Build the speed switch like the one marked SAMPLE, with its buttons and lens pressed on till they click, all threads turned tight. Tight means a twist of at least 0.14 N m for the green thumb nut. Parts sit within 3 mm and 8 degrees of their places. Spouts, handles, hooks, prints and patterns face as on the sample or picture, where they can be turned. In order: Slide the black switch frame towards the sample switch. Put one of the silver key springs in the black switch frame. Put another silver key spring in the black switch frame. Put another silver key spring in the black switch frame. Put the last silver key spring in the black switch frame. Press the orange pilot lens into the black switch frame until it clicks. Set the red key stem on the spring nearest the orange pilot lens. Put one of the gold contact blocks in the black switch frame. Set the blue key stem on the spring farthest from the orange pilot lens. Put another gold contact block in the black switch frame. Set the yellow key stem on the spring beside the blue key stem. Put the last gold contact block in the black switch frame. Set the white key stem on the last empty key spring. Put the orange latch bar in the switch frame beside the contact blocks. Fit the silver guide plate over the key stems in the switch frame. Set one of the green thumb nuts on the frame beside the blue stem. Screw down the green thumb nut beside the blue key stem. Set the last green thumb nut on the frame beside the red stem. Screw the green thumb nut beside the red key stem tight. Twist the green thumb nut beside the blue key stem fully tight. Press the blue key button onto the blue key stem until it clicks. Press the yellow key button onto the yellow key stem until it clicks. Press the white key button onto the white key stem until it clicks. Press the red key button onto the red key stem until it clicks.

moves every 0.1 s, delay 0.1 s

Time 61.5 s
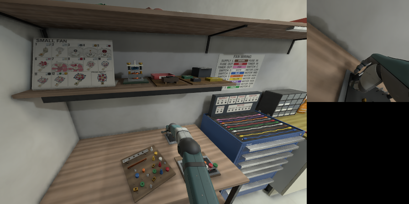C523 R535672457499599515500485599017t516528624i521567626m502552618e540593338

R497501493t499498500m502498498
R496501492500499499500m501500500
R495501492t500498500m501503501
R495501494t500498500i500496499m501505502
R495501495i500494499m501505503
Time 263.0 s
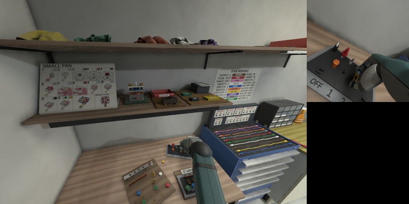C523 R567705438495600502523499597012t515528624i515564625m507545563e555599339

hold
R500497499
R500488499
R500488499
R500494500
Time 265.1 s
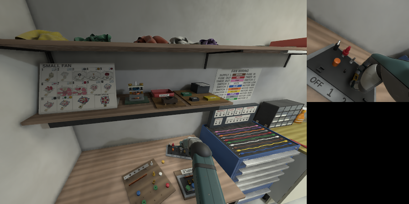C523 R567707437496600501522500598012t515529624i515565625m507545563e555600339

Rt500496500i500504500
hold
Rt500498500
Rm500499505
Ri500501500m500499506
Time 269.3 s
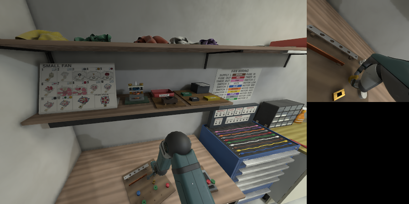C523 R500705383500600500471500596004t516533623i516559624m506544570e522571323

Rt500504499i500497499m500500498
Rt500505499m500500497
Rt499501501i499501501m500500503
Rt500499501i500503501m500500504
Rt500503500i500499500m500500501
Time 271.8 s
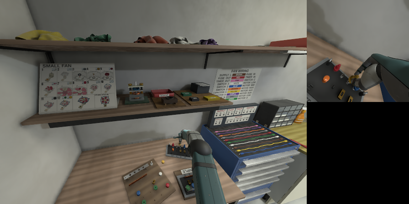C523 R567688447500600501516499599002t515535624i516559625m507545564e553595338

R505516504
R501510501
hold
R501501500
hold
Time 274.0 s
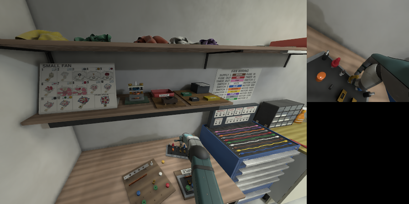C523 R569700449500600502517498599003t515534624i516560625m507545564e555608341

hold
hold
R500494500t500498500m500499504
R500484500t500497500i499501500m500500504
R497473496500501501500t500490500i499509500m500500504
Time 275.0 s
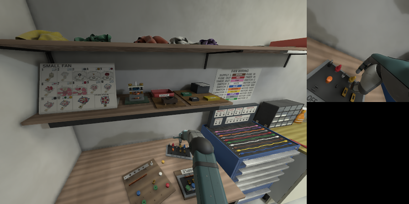C523 R562686440494600504523498597019t515523624i515571625m507542572e552589336

R475505470501507508500
R475505469501506507500m500501501
R474505469502505507500
R474506470502505507500
R474506470502505507500
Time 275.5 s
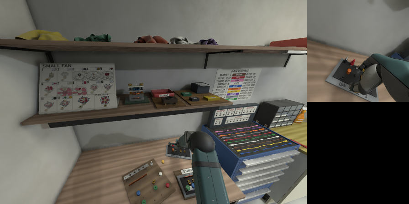C523 R548688424481598509535498594021t515522624i515572626m506543574e547576329

R475506470502505507500
R474505470502504507500
R474505469502504507500
R474505469502503507500
R474506470503503507500
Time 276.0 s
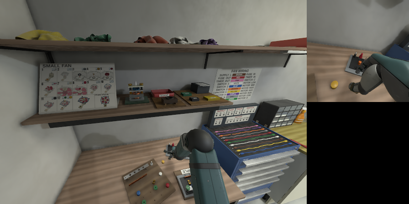C523 R534691407469594516542499591021t515522624i515572626m506544574e542569325

R473506470503502507500
R474506470503501507500
R473506469503501507500
R473506469502501507500
R473506470502500507500
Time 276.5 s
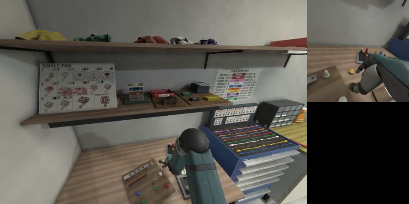C523 R520694391457588523545499589021t515522624i515572626m506544574e536567322

R473506470503499507500
R474506469503499507500
R474506469503498507500
R475512472503498507500
R478522476502498506500
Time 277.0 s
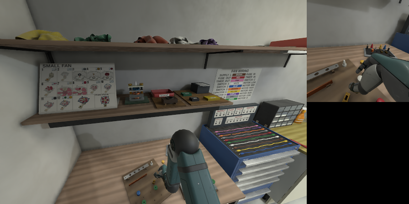C523 R506697375446580526544500590021t515522624i515572626m506544574e528568323

R484526484502498504500
R492524492
R497517497
R499509499
R500504500
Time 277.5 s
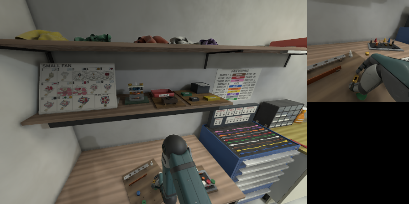C523 R501708369442577527542500591021t515522624i515572626m506544574e521581330

hold
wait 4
R501500500t501502500i501496499
R502500500t501506499i501492498m500500498
Rt500504501i500494500m500500501
Rm500500501
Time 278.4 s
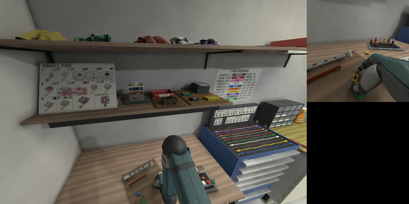C523 R501709369442577527542500591017t515524624i516568625m506544574e521582330

Rt500502501i500498501
Rt500505500i500495500
Rt500504500i500496500
Rt500505499i500496499m500500499
Rt500509497i501492497m500500497
R500499500t501512496i502489496
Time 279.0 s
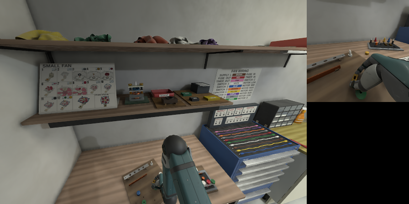C523 R501708369442577527542500591012t515527625i515565626m506544574e521582330

R500491500t501511497m500500497
R502482502500501500500t501512497i501489497m500500497
R512479512500504500500m500500497
R523483524500507500500m500500497
R531490534500509500500
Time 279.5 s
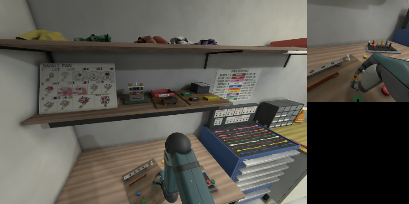C523 R505702373443577529545500589011t515528624i515564625m506544569e524576328

R535497537500510500500t501511497m500500497
R537500539500509500500
R538501539500509500500m500500497
R539501539500509500500
R538502537500508499500m500500497
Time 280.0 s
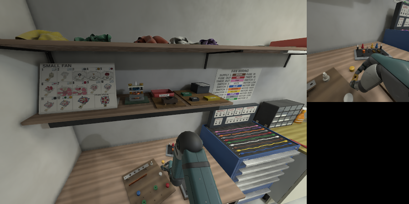C523 R523700393448577538560501580011t515528624i515564625m506544565e535576329

R535510534500507499500
R529519528500506500500
R518522518m500501499
R508520506
R503513500
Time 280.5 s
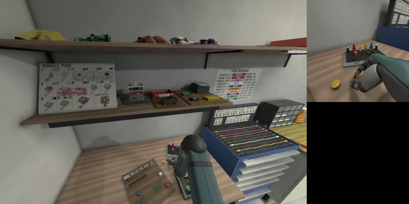C523 R536708408452577543567501574011t515529624i515564625m507544563e543585334

R502506499
hold
R501500500
hold
hold
hold
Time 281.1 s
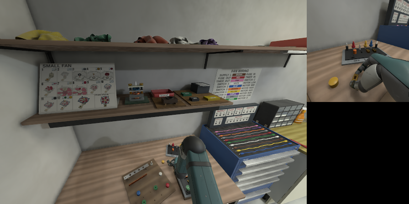C523 R537711408453577543567500574011t515528624i515564625m507545562e544588336

R500500500499499499500t500508498i501491498
R500500500498497497500t500507499i501493499m500500501
R500499500496495495500t500505499i501494499m500500502
R500499501494494493500t500505499i501495499m500500503
R499499502493492492500t500504499m500499504
R499499502493491491500i500496499m500499504
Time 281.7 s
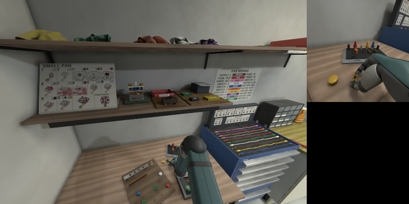C523 R537711408456583536563500578012t515528624i515565626m507545564e544586335

R499499502494490491500t500503499
R498499501494490491500i500497499m500500503
R498499501494489490500
R498499502495488490500m500500502
R498499502495488490500t500503500m500500502
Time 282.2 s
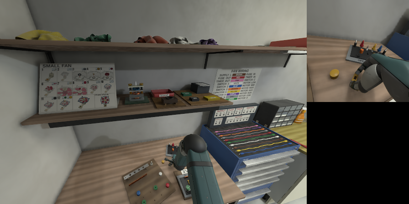C523 R537711408467593518547500588012t515527624i515565625m507543569e543584334

R498499502495487490500
R498500501496486489500
R498500501497486489500
R498500501498486490500
R498500501498487491500
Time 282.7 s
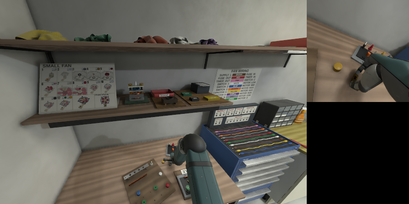C523 R537711408483598504524500597012t515527625i515565625m507543571e542583333

R499499501499490493500
R499500500500494496500t500502500i500498500
R500500500500497498500t500501500i500499500
R500500500t500499500i500501500
Rt500497500i500503500
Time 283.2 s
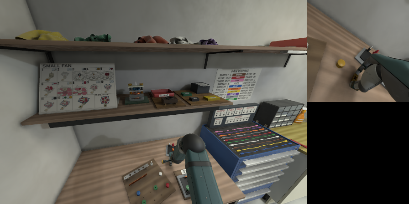C523 R537711408494600501508500600013t515527625i515566626m507543571e541583333

Rt500496500i500503500
hold
Rt500499500m500500502
hold
Rt501501500m500500502
Rm499500502
hold
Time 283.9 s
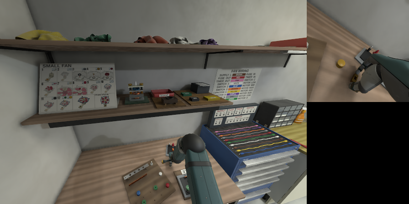C523 R537711408494600500508500600017t515524625i515569626m506543573e541583333

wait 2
R501500499t500507500i500493500
hold
Rt500507499i501493499
Rt500503499
Rt500507498i501492498m500500499
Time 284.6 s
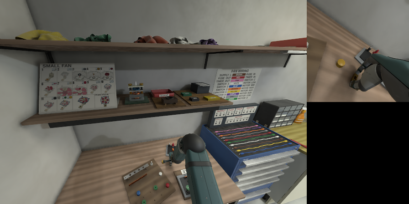C523 R537711408494600500508500600012t515528625i515565626m506543574e541583333

Rt501511497i501489497m500500497
R500498500t501513497i501488497
R500490500m500500497
R501482502t501512497m500500497
R507475510500501500500m500500497
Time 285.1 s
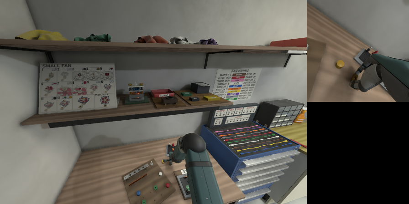C523 R537708408494600500508500600011t515528625i515564626m506544571e541581332

R514472520500503500500
R522477531500504500500m500500497
R526485538500504500500
R528490542500504500500
R528492541500504500500m500500497
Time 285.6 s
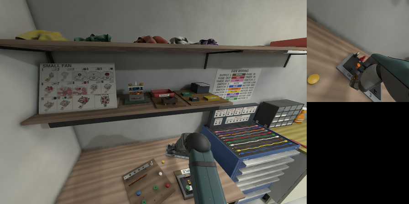C523 R547697423494600501514500599011t515528625i515564626m506544567e545580332

R527498538500504500500
R524507533501503500500
R515514521501502500500m500501498
R506515508
R501511501
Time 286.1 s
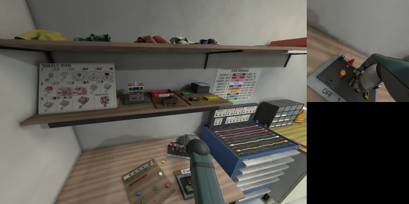C523 R558699439494600500519501598011t515528625i515564626m506544563e550595338

R501506500
hold
hold
hold
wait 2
R499503500
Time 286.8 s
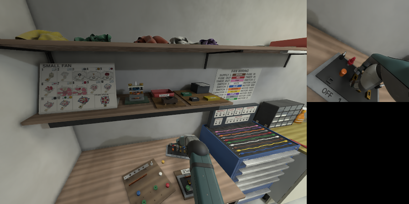C523 R558702439494600501520500598011t515528625i515564626m506545563e551597339

R498505500500499499500
R499507500
R500507500
R500507500500500500500
R500508500
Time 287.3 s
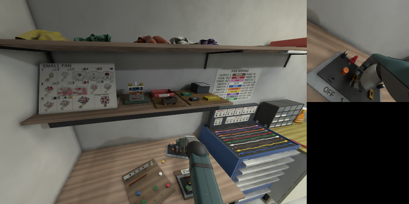C523 R558705439495600501518500598011t515529625i515564626m506545563e550599340

hold
hold
hold
Rt501506499i501494499
Rt500499500i500499500
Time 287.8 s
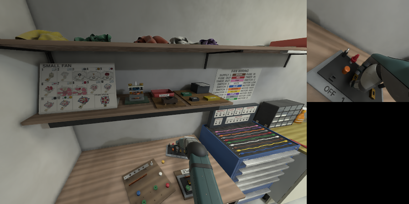C523 R558706439495600501518500598011t515529625i515564626m506545563e550601340

Rt500498500i500502500
Rt500496500i500504500
Rt500494499i500507499m500500502
Rt500496499i500505499m500497504
Rt500498500i500502500m500499509
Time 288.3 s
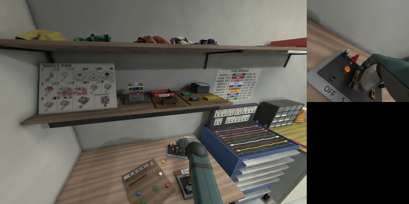C523 R558706439495600501518500598019t515523624i515570626m506545564e550601340

Ri500499500m500499507
R500495500t500501500m500501506
R500486500
R493477496500499500500t501504499i501495499m500501503
R482471490500497500500t501514497i502486497m500501500
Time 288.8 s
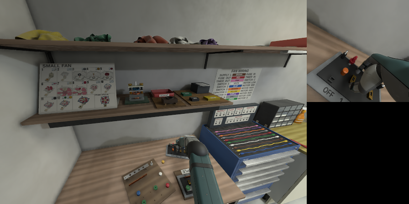C523 R557702439495600501518500598019t515523624i515571626m506543572e550599339

R471476484500495499500t501506499i501494499m500500501
R462488478499493499500t501516496i502485496m500500498
R455498475499491499500t500494502i499506502m500500501
R453501475500491499500t499493502
R454500476500491499500m500500502
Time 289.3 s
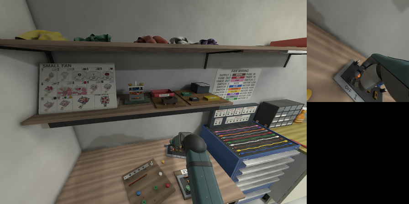C523 R539695429497600501506500600004t516533623i517561624m506544573e543584334

R454500475499490499500
R454501475499490499500
R453501475500490499500
R453500475500490499500
R453500474500490499500
